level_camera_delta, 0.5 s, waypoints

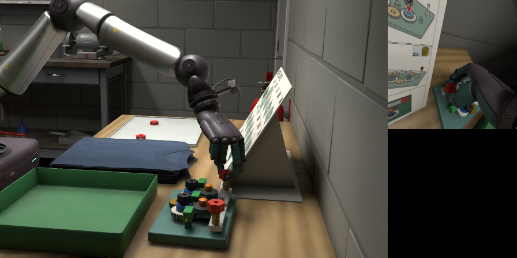R 77 329 968, 1 100 0, 58 0 -81, 21, tips 16 28 124, 25 64 126, 6 66 126, -10 43 56, -22 42 51. Base. Camera 412, 0 24 97, 100 -2 0

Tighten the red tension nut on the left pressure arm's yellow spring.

R500500501500523501479t507519494i497485494m500485493r500500500l500500500 B500500500
